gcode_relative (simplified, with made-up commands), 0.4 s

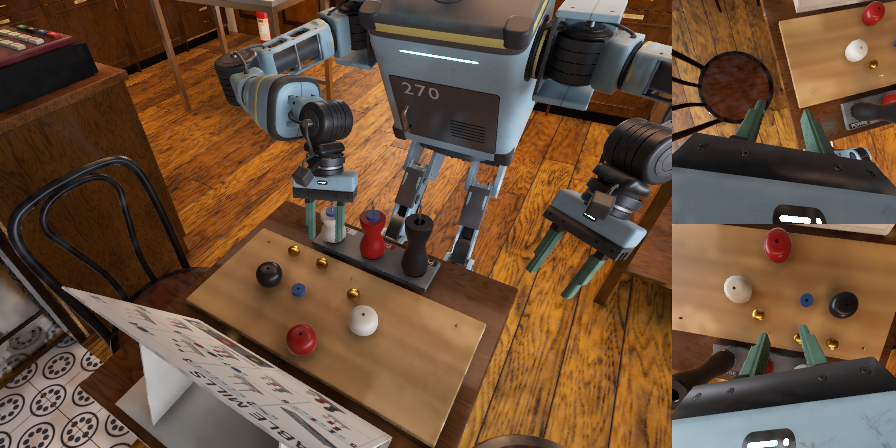R 549 -44 899, 31 13 -94, 36 -93 0, 41. L 503 337 946, 43 -21 -88, -43 -90 0, 50. Base. Camera 1007 301 1430, -61 -43 -66, -54 84 -5

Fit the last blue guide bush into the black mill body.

T1 G91 G1 X53.6 Y-23.4 Z-59.3 A-0.1 B0.2 C-5.0 S41.2
